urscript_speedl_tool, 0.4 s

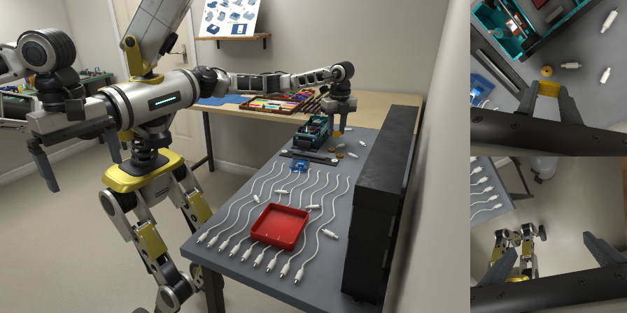R -289 252 483, 0 100 0, -63 0 -78, 110. L 334 426 1006, -1 100 1, 99 1 17, 32. Base. Camera 510, -3 45 89, 100 7 0

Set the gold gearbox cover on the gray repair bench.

speedl(in_tool([0.000, 0.000, 0.000, 0.00, 0.00, 0.00]), a=5) # right
rq_move(0) # right
speedl(in_tool([-0.179, 0.066, 0.065, -0.02, 0.00, 1.31]), a=5) # left
rq_move(194) # left
set_base([0.000, 0.000, 0.000])
